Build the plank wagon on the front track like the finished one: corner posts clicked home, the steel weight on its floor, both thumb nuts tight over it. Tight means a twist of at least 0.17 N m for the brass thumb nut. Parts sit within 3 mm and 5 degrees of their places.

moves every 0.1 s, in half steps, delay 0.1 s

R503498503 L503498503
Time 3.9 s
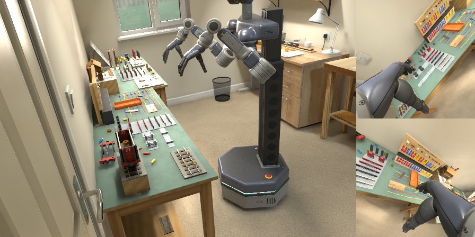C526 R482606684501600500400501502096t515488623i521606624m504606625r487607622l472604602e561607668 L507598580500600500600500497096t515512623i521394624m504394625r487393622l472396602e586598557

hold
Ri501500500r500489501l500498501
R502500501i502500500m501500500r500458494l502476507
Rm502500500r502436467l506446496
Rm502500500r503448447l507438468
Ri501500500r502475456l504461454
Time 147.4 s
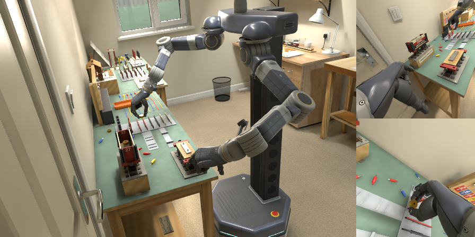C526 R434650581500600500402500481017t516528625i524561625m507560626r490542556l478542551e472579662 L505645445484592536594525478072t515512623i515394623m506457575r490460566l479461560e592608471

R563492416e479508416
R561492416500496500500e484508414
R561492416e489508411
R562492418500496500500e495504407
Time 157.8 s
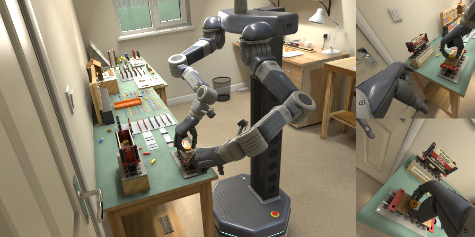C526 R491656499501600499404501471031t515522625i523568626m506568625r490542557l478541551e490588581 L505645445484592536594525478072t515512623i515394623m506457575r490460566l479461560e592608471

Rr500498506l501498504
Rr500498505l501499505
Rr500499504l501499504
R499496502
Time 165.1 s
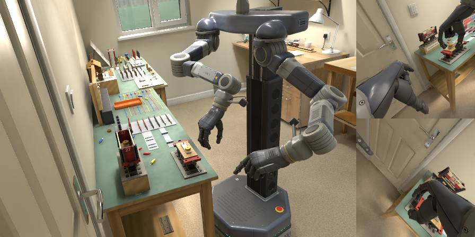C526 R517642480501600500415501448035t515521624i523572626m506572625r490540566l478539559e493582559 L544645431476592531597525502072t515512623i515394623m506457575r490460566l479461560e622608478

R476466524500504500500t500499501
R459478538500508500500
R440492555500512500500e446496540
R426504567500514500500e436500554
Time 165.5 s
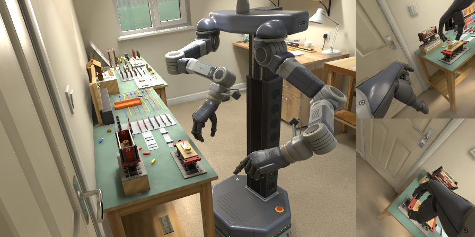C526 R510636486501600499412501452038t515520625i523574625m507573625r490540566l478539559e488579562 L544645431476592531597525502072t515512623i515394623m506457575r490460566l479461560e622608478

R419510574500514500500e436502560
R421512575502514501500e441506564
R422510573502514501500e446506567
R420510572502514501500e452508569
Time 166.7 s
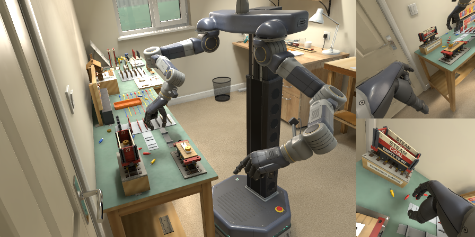C526 R457643533501600499401501483038t515520625i523574625m507573625r490540566l478539559e458581610 L544645431476592531597525502072t515512623i515394623m506457575r490460566l479461560e622608478

R420510572499514502500e496498570
R422510573502514501500e500502569
R422510573502514501500e503502566
R420510572500516500500e505498560
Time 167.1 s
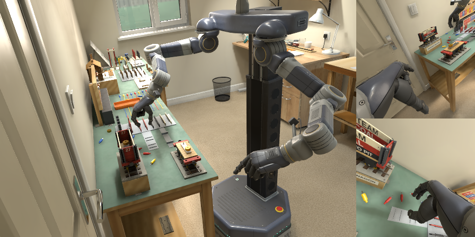C526 R439646549501600500400501494038t515520625i523574625m507573625r490540566l478539559e457581626 L544645431476592531597525502072t515512623i515394623m506457575r490460566l479461560e622608478

R418508572500516500500e507498554
R420508572499514502500e508498548
R422510573499514502500e510500545
R422510573500514500500e510506536
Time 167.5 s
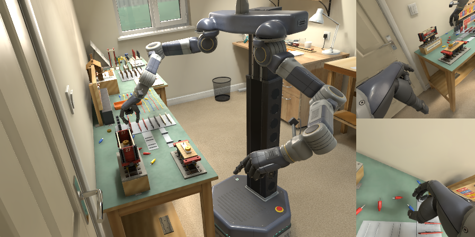C526 R421648564500600500400500505038t515520625i523574625m507573625r490540566l478539559e459581639 L544645431476592531597525502072t515512623i515394623m506457575r490460566l479461560e622608478

R420510572500514500500e509502532
R420510572499516502500e508502523
R419510574501516502500e506504516
R422510573500514500500e503506509
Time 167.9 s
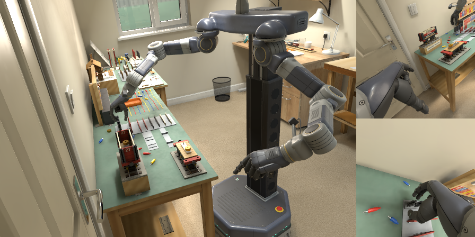C526 R403650580500600500401500516038t515520625i523574625m507573625r490540566l478539559e461581646 L544645431476592531597525502072t515512623i515394623m506457575r490460566l479461560e622608478

R420510572500514500500e505512506
R423514569499514502500e502512499
R431530563499512502500e498518487
R443548552501510502500
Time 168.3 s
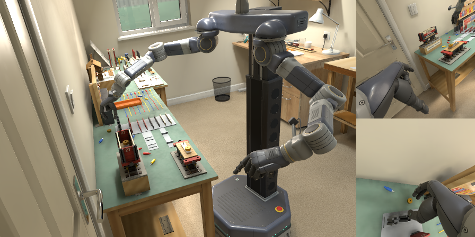C526 R386654595500600500404501527038t515520625i523574625m507573625r490540566l478539559e462583648 L544645431476592531597525502072t515512623i515394623m506457575r490460566l479461560e622608478

R462562535501508502500
R482570520
R493558508500502500500
R499538504
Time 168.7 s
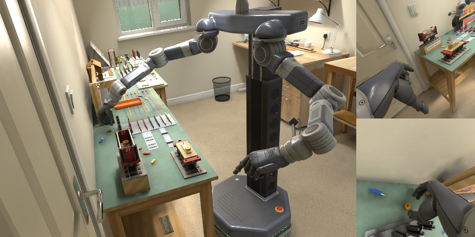C526 R379668602500600500405500531038t515520625i523574625m507573625r490540566l478539559e462590643 L544645431476592531597525502072t515512623i515394623m506457575r490460566l479461560e622608478

R502518499
hold
hold
R501500502
hold
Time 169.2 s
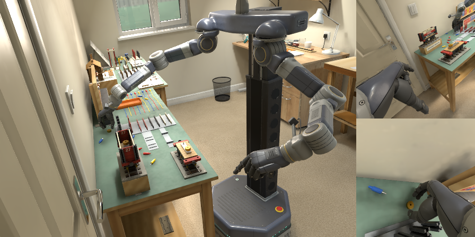C526 R378671602500600500405500531038t515520625i523574625m507573625r490540566l478539559e462594641 L544645431476592531597525502072t515512623i515394623m506457575r490460566l479461560e622608478

hold
R502498501
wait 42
R502510501
R504522501e501506490
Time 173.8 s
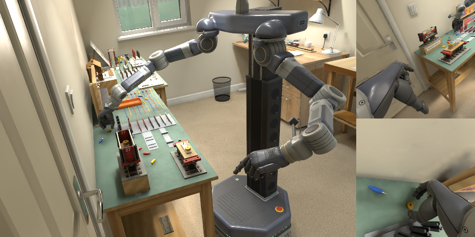C526 R378672602500600500405500531038t515520625i523574625m507573625r490540566l478539559e462594641 L544645431476592531597525502072t515512623i515394623m506457575r490460566l479461560e622608478

R504524499
R502520499
R501512502
hold
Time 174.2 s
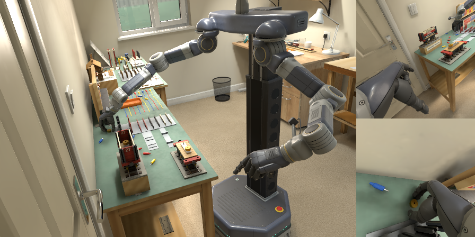C526 R379677602500600500405500531038t515520625i523574625m507573625r490540566l478539559e462595639 L544645431476592531597525502072t515512623i515394623m506457575r490460566l479461560e622608478

hold
hold
Rt499500499
hold
R502500501
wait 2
R502500501
hold
Rt500501500i500501500
Rt501505500i500499500m500498500r500500499
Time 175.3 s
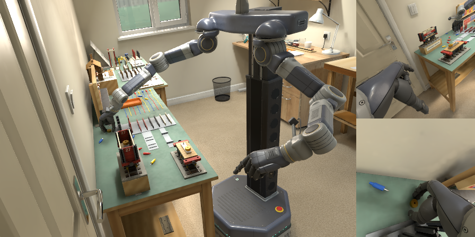C526 R379677602500600500405500531038t515520624i523574625m506573625r490540566l478539559e462596639 L544645431476592531597525502072t515512623i515394623m506457575r490460566l479461560e622608478

Rt501510499i500496500m500496499r500500497l501500497
Rt501511499i500495500m500495499
Rt501507499m500497499r500500497
Rt500492501i500503501m500504501r500500502l500500502
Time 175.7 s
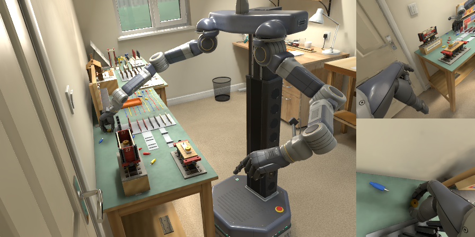C526 R379677601500600500405500531025t516529623i523570625m506569624r490540563l479539557e462596639 L544645431476592531597525502072t515512623i515394623m506457575r490460566l479461560e622608478

Rr500500502
Rt499491501i501505501
Rr500500501l500500501
Ri501504500r500500501
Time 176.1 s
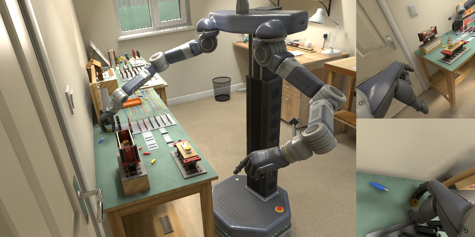C526 R379677601500600500405500531037t515521624i524573626m506573625r490540565l479539559e462596639 L544645431476592531597525502072t515512623i515394623m506457575r490460566l479461560e622608478

Rt500502500i500499500m500498500
Rt500505500i500495500m500495500
hold
Rt500504500i500494500m500495500
Rt500504500i500494500m500495500
Ri500493500m500495500
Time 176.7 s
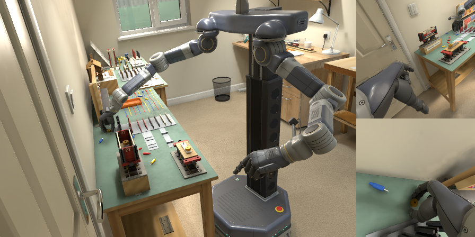C526 R379677602500600500405500531028t515525624i524569626m506568625r490540566l479539559e462596639 L544645431476592531597525502072t515512623i515394623m506457575r490460566l479461560e622608478

Rt500504500i500493499m500495500
Rt500504500i499493499m500495500
Rt500504500i499493500m500495500
Rt500501500i499499500m500499500
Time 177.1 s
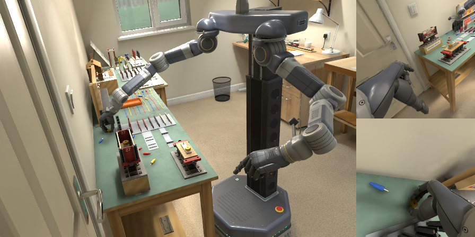C526 R379677602500600500405500531019t515528624i524563625m506563625r490540566l479539559e462596639 L544645431476592531597525502072t515512623i515394623m506457575r490460566l479461560e622608478

Rt500506499i499498499m500498499r500500499l500500499
Rt501511497i499496498m500497498r500500497l501500497
Rt501512497i499495498m500496498
R501486502t501513496i499493498m499494497r500500497l501501497
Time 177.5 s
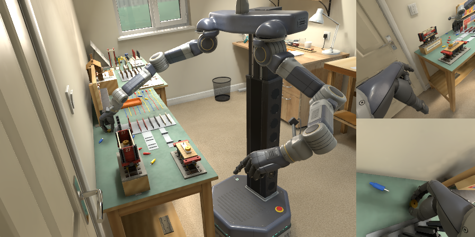C526 R379677601500600500405500531018t515529625i523562626m507562625r490540565l478539558e462596639 L544645431476592531597525502072t515512623i515394623m506457575r490460566l479461560e622608478

R502464501t501512497m499494498r500500497l501501497
R507432498499496502500
R516410490499490502500r500500497l500500498e499452539
R530412482500482500500r500501497l500500498e499446539
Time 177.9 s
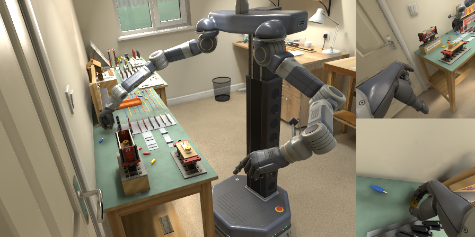C526 R379669601500600500405500530017t515530624i524562626m506561625r490540561l479540554e462592643 L544645431476592531597525502072t515512623i515394623m506457575r490460566l479461560e622608478

R544430471501474498500
R553454464501468498500
R557474456500464500500r500501498l500501499
R559486455498462499500
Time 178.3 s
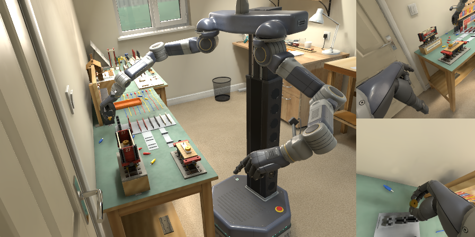C526 R388654595500600501401500512017t515530624i524562626m506561625r490541558l479540553e463583651 L544645431476592531597525502072t515512623i515394623m506457575r490460566l479461560e622608478

R561490456498462499500e508488521
R561490456500462500500r499501499l500501499
R561490458500462500500
R561490458499462498500
